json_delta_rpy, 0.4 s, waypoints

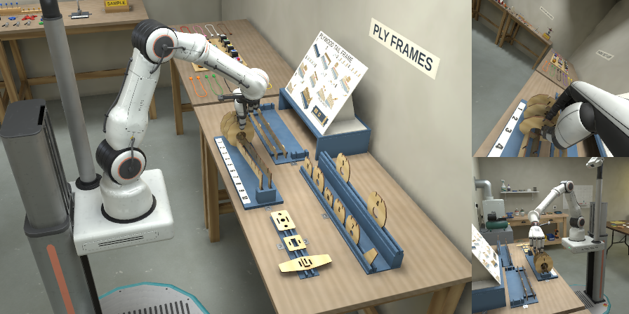R 522 347 148, 3 12 -99, 11 99 13, 4, tips 22 48 177, 23 84 179, 9 61 96, -14 59 85, -31 57 77. Base. Camera 101 -1164 1051, 21 80 -56, 97 -26 0

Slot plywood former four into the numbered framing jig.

{"arm": {"position": {"x": 0.1, "y": -0.8, "z": 8.1}, "thumb": {"thumb_x": -0.9, "thumb_y": 0.8, "thumb_z": 0.0}, "index": {"index_x": -0.8, "index_y": -0.4, "index_z": -0.1}, "middle": {"middle_x": 0.0, "middle_y": 1.1, "middle_z": 7.0}, "ring": {"ring_x": 0.0, "ring_y": 0.0, "ring_z": 5.0}, "little": {"little_x": 0.1, "little_y": -0.1, "little_z": 4.2}}}
